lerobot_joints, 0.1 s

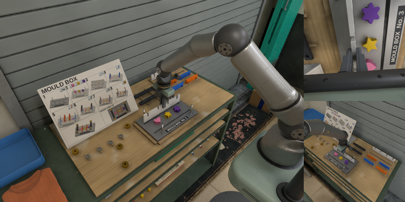R joints -30 43 -22 96 21 46 88, 575 138 91, 0 0 -100, -100 -1 0, 7. Torso joints 533. Camera -15 710 807, 59 -49 -64, -65 -76 0
{"j1.pos": -30.2, "j2.pos": 42.6, "j3.pos": -22.1, "j4.pos": 95.7, "j5.pos": 20.9, "j6.pos": 45.8, "j7.pos": 87.9, "grip.pos": 7, "t1.pos": 533.4}

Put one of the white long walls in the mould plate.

{"j1.pos": -29.9, "j2.pos": 42.7, "j3.pos": -21.7, "j4.pos": 96.0, "j5.pos": 21.3, "j6.pos": 44.9, "j7.pos": 87.5, "grip.pos": 0, "t1.pos": 533.4}
